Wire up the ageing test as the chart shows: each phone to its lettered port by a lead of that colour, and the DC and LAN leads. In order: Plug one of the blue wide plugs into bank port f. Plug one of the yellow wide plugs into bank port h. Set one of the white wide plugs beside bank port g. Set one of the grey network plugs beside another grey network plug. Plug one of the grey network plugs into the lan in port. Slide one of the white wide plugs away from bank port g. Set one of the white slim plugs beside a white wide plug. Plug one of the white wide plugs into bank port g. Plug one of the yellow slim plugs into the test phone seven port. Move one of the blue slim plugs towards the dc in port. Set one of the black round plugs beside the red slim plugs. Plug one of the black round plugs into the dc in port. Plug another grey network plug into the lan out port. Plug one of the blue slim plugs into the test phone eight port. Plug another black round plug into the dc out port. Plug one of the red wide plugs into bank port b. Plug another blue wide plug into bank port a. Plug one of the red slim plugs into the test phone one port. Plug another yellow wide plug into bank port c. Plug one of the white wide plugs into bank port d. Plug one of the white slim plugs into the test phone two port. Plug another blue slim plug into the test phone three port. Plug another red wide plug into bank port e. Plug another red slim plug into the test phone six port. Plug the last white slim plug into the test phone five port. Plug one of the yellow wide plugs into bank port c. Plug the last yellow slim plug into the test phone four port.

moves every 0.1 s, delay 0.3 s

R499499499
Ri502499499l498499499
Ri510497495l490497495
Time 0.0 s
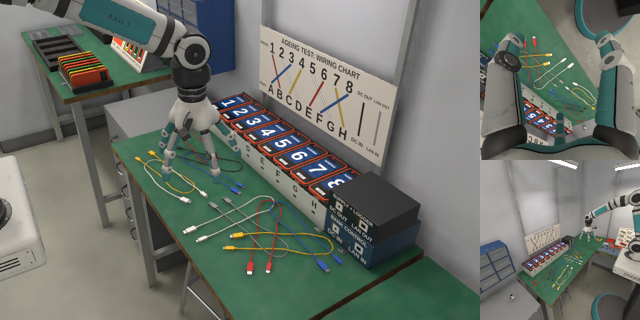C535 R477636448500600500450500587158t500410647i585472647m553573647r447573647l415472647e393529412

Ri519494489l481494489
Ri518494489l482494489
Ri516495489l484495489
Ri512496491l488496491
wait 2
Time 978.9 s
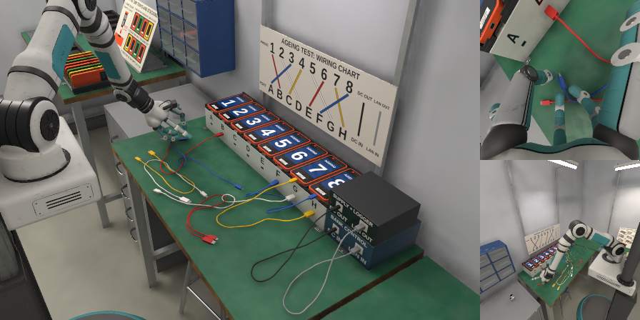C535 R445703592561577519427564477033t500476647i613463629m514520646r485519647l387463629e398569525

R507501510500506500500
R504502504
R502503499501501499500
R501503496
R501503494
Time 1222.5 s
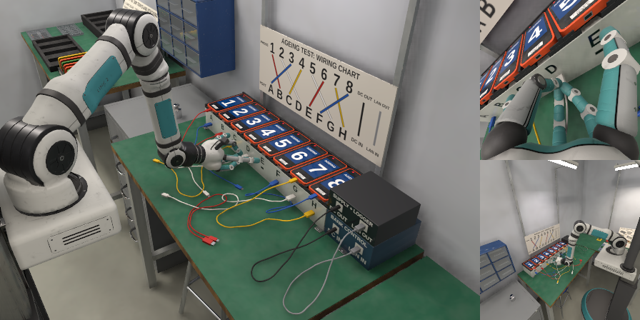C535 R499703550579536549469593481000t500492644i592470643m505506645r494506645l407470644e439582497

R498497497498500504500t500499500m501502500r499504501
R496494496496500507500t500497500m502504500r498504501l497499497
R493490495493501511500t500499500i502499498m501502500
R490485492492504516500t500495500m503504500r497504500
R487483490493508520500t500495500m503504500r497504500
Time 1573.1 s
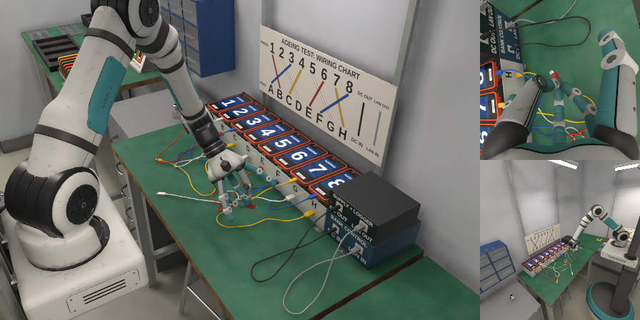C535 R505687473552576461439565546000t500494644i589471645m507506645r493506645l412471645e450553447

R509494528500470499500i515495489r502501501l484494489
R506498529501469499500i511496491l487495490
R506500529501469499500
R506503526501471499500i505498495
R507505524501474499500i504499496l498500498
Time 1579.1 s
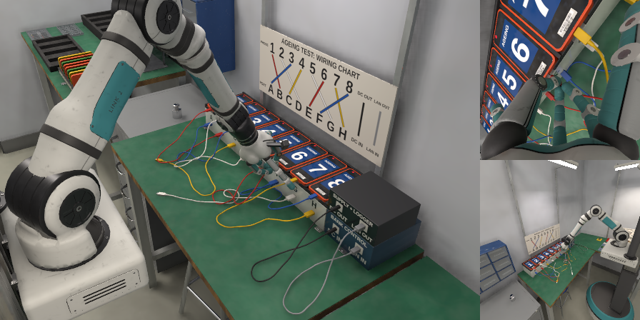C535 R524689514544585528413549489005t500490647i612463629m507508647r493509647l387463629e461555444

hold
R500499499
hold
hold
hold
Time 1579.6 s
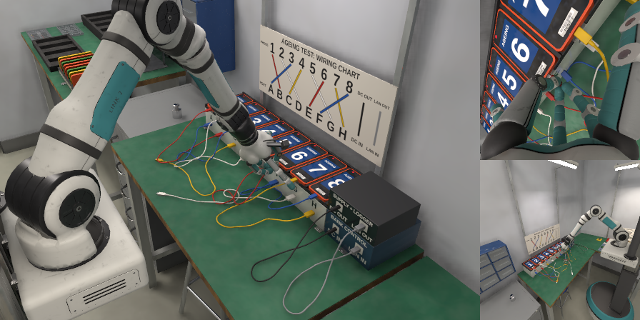C535 R524689514544585528413549489005t500490647i612463629m507508647r493509647l387463629e461555444

hold
R500500499
hold
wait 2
Rr502499499
hold
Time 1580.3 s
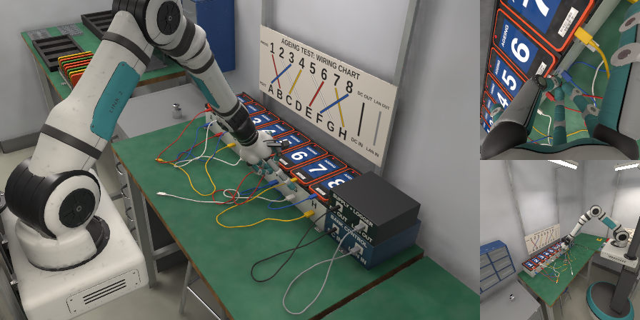C535 R524689514544585528413549489006t500490647i612463629m507508647r493509647l387463629e461556444

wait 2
R499499498
hold
R499498498
R499498498
hold
R499499498
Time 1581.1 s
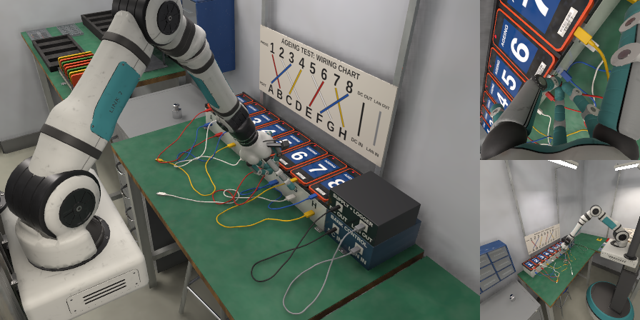C535 R524689514544585528413549489006t500490647i612463629m507508647r493509647l387463629e461556444

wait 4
R500499499
hold
R500500499
R501499500
R501499500
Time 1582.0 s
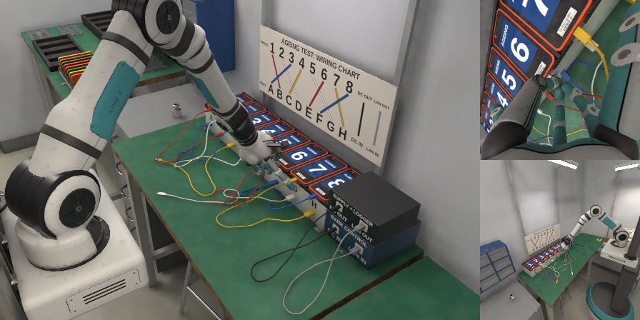C535 R524689514544585528413549489006t500490647i612463629m507508647r493509647l387463629e460555444

R501499499
R501499499
hold
hold
Rr502498499
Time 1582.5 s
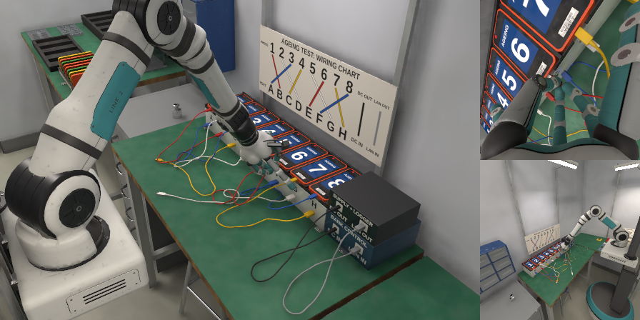C535 R524689514544585528413549489006t500490647i612463629m507508647r493509647l387463629e461556444

Rr502497499
hold
hold
Rr503497498
hold
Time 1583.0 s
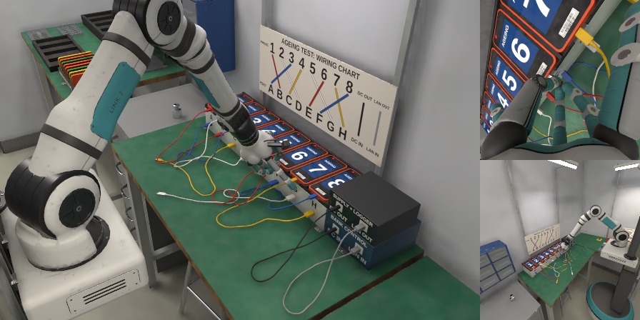C535 R524689514544585528413549489006t500490647i612463629m507508647r493509648l387463629e461556444

Rr503496497
R499498498
R498498498r503496497
R498499498
hold
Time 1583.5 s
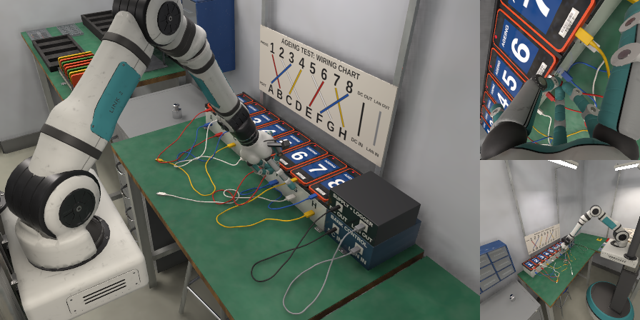C535 R524689514544585528413549489006t500490647i612463629m508508647r494509647l387463629e461556444

R499501499r501500500
Rr500501501
hold
hold
Rr501501500
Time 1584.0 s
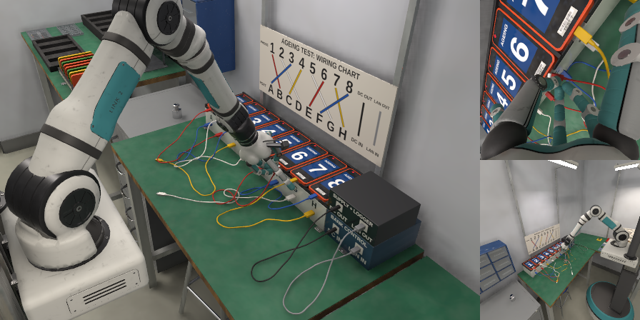C535 R524690514544585528413549489004t500490647i612463629m508508647r494507646l387463629e461556444

hold
hold
R499498498501499496500t500499500m500501500r500502500
R499497497501497493500
R499497497501496492500t500498500
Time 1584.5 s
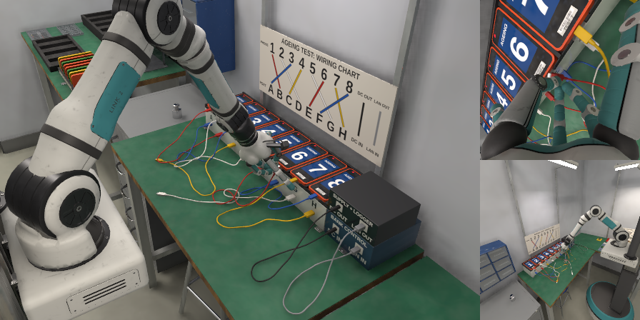C535 R524690514544585528413549489005t500490647i612463629m507509647r493508647l387463629e461556444

R499497497501495490500t500497500m500502499r499502500
R498496497502495488500
R499496497502494487500m501502500r499502500
R499497496502493486500t500497500m502502500r499503500
R499498496502492486500m502502500r499503500
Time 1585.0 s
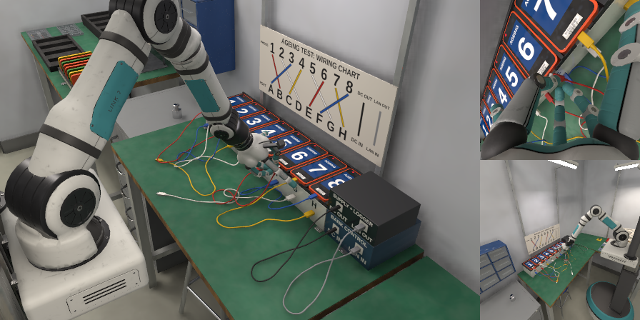C535 R524689513554578532422561484009t500487647i612463629m508510647r492510647l387463629e459555444

R500499496502492486500t500496500m502503500r498503500
R500500496503492487500t500498500m501502500
R500500495503492488500t500497500m502503500r497503500
R501499495502492488500r498502500
R501500495502493488500t500496500m503503500r498504500
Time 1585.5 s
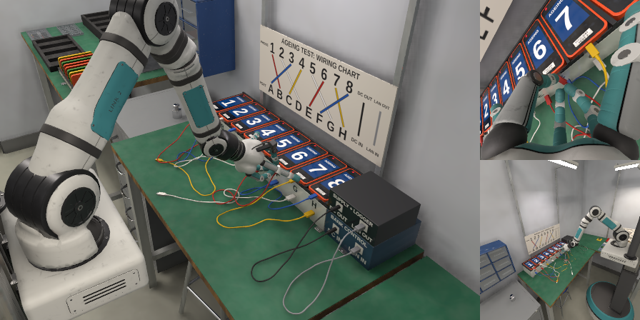C535 R524687512567561543442579478017t500483647i612463629m510513647r491513647l387463629e459557446

R500500496503493489500t500498500m501502500r499502500
R500500496502494490500t500497500m502503500r498503500
R500499496501496493500
R500499497501498497500
R500499499
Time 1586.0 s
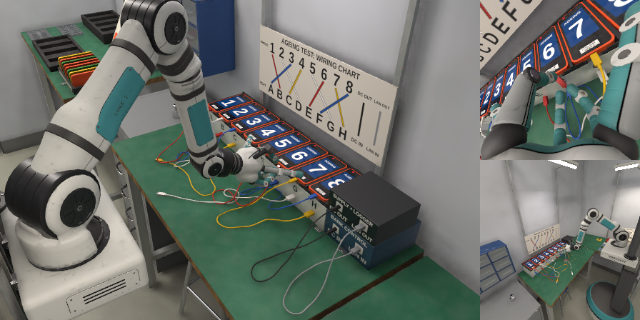C535 R524687511571544555464590474025t500479647i612463629m512517646r488517647l387463629e462562449

hold
hold
hold
R501500500t500498500m501501500r499501500
R502501501
R503503501t500497500m502502500r498502500
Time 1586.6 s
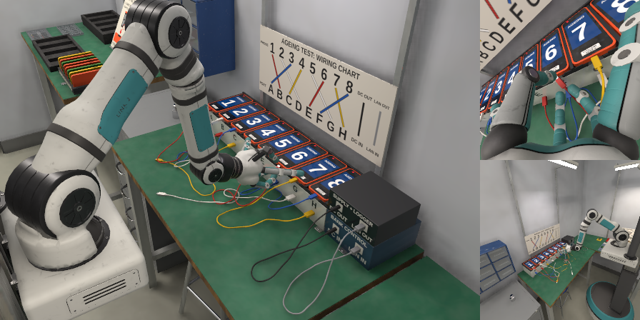C535 R524687510571541557468591474030t500477647i612463629m513518647r487519647l387463629e464564450

R503503501
R502504501
R501503501t500501500m499500500r501500500
R501503501t500501500m499500500r501500500
R501503500t500502500m499499500r501499500
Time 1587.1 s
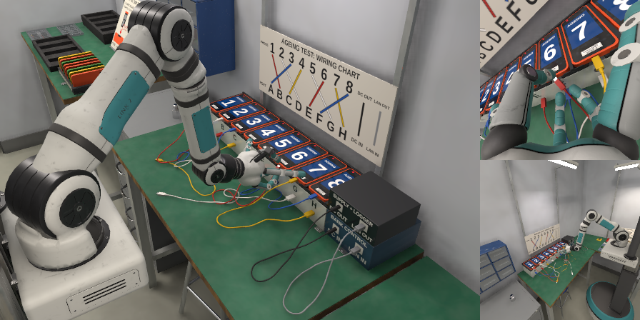C535 R526689511571541557468591474035t500474647i612463629m515520646r485520647l387463629e465566451

R500503499t500503499m499498499r501498499l501500501
Rt500506497i496501504m497496498r503495498l503501503
R499500499t500503500i501500500m499498500r501498500l501500500
R499501499t500501500i500500499m500500501
R499501498t500503499i499500501m499498499r501498499l501500501
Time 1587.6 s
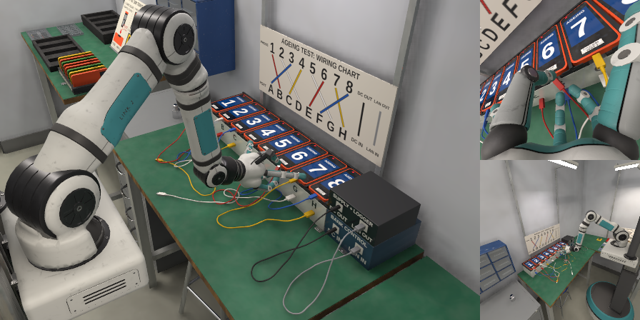C535 R526691512571541557468591474031t500477646i612463629m514519646r486519646l387463629e465568452

R499500498t500501501i501500498m499499501r501499501l497499497
R499500498t500503501m498497500r502497500
R499501498
R499501498t500503500m497496500r503496500
R499501498t500501499m499499499r501499499
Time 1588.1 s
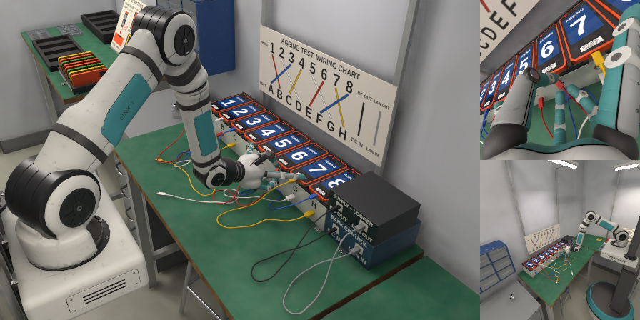C535 R526692512571541557468591474024t500481646i610464632m512517646r488517646l390464632e465569452

R499501498t500505498i502499498m498497498r503497498l499500499
R499501499t500502500i504498496m499498500r501498500l497499497
R499501499t500503501m499498501r501498501
Rm499498501r501498501
Rm498497501r502497501
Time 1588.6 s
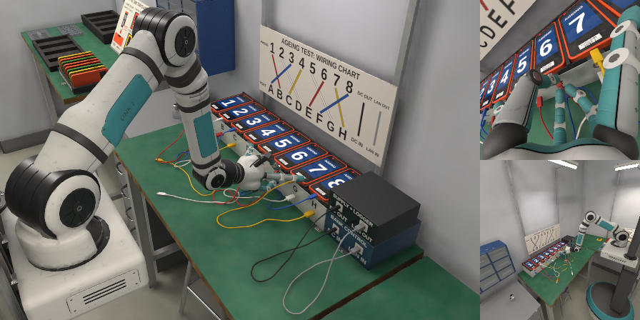C535 R526693512571541557468591474015t500486645i608465633m510513645r491513645l391464632e466569452

Rt500503499i502500498m498498499r502498499l498500498
Rt500506497i500501500m496495497r504495497l501501501
Ri497501503l503501503
R500499499i497501502m497497498l503501503
Ri498500501
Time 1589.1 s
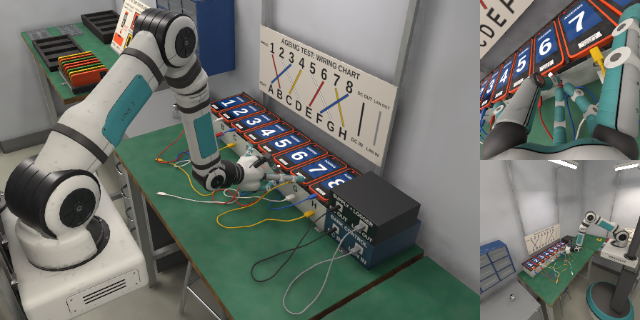C535 R525694512571541557468591474009t500489646i609464633m508511647r492510647l390464632e466570453

Ri499500501l502501501
Ri495502503
Ri496502503
Ri498501502l498499498
Ri497501502
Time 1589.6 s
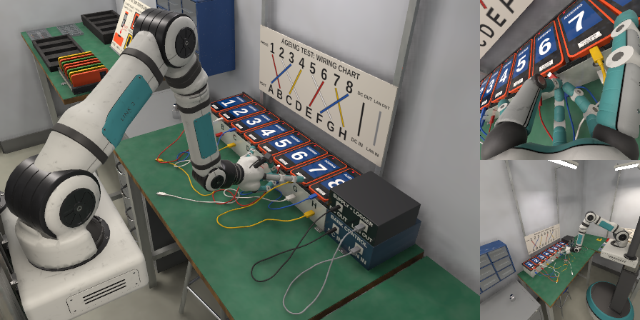C535 R525694512571541557468591474004t500493644i605466636m508509646r493508646l397467637e466570453

Ri498500501
Ri500500499
Ri499500500
hold
hold
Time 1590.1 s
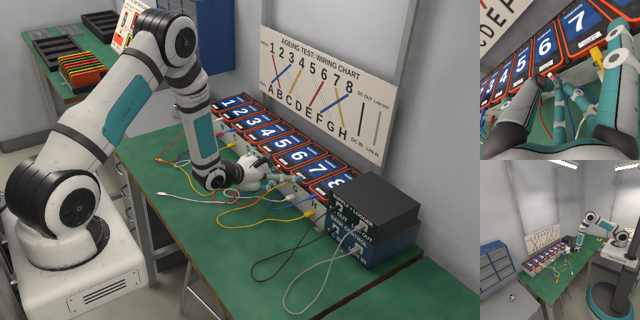C535 R525694512571541557468591474004t500493644i600468640m508509646r493508646l400468640e466570453

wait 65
R499498499499502501500
R499497499499503503500
R499497500498504505500
R499497500498504506500
R499496500498504505500
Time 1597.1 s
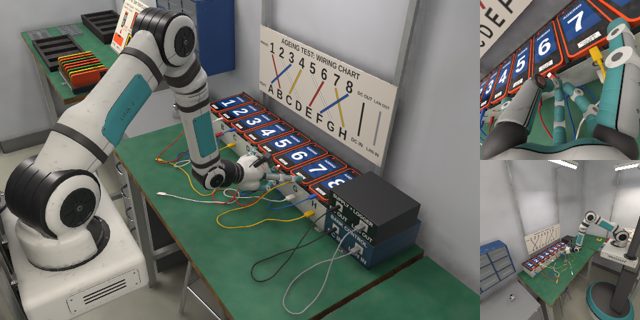C535 R525694512572542556467591474004t500493644i599468640m508508646r493508645l400468640e465569453

R499496500498504505500
R499497501498504505500
R498497501498505506500
R499497501497505506500
R499496500497504505500
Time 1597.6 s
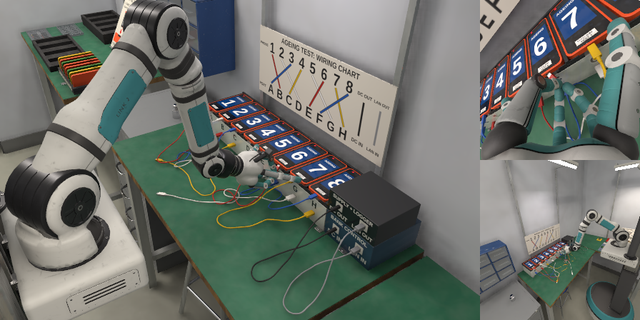C535 R525693512571550549457586473003t500493644i599468640m508508646r493508645l400468640e462565452

R499496500498504505500
R499497500499503504500
R500498500499502503500
hold
R500499499500500500500
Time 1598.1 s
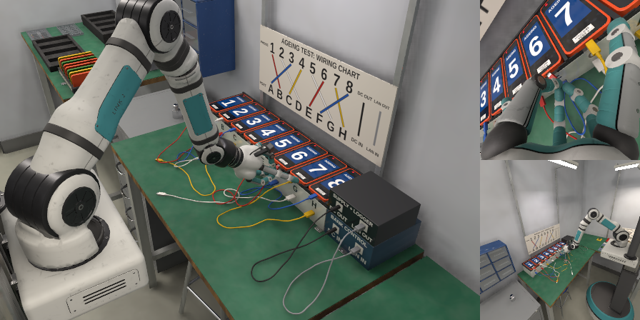C535 R524692513569560541446580474004t500493644i599468640m508508646r493508645l400468640e460562450

hold
hold
hold
hold
hold
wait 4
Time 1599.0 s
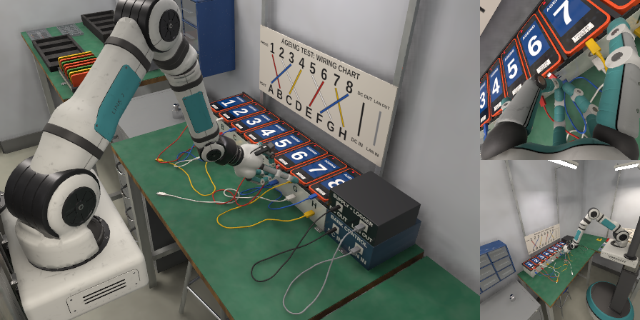C535 R524692513568562539444579474003t500493644i599468640m508508646r493508645l400468640e459561450

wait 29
R500498499500501501500
R500497500499503503500
R499496500498503504500
R499497501498503505500
R500497501498504505500
R500497501498504505500
R500496501498504505500
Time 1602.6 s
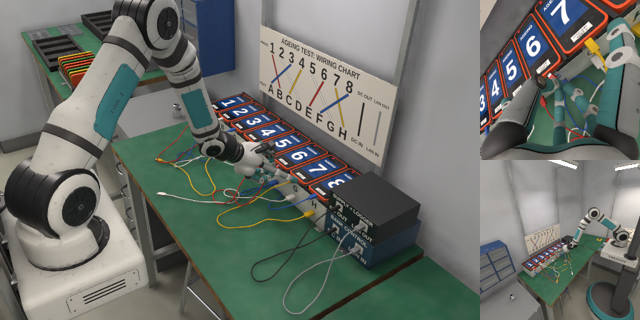C535 R524691513567565536440576474003t500493644i599468640m508508646r493508645l400468640e458560450

R500496501498504505500
R500496501498504504500
R500497501498504504500
R500497501498504504500
R500497500499503504500
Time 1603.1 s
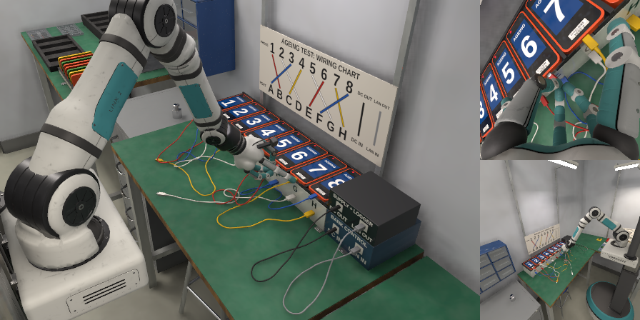C535 R524690514563573528431569476004t500493644i599468640m509509646r493508645l400468640e458559449

R500498500499502502500
Ri499500501m496498498
Rt500501500i498501501l496499497
Ri497501502m496498498r502497498l497499498
Rt500502499i495502503m496498498r503497498l498499499
